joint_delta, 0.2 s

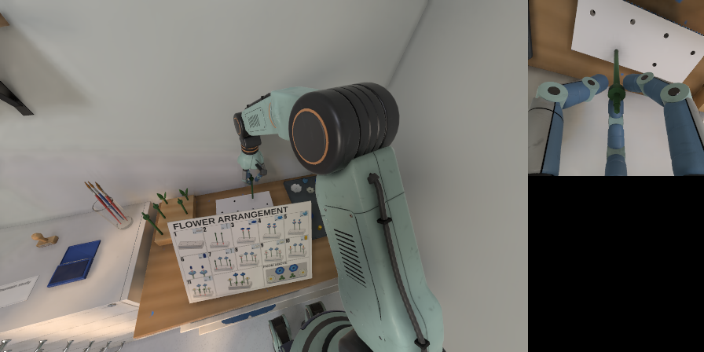R joints -10 27 86 -1 57 -65, 531 97 982, 2 1 -100, 25 97 1, 19, tips 0 -18 146, 15 9 147, -15 9 147. Torso joints 259. Base. Camera 50 187 1509, 66 -20 -72, -28 -96 0

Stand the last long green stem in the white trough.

R500500500500500500501t500500500i501501500m500500500 B500500500
